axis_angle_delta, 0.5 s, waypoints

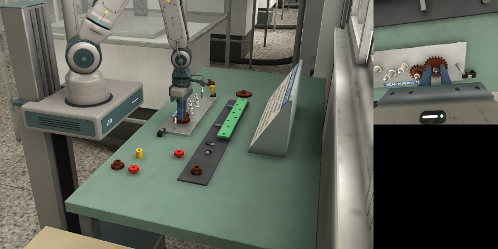R 351 154 42, 0 0 -100, -3 -100 0, 21. Base. Camera 783 -1083 632, -29 86 -43, 95 31 0

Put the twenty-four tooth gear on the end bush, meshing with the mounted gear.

position: 0.0 0.0 -0.2; rotation: 0.35 -0.67 0.65 0.1; gripper: 3.1
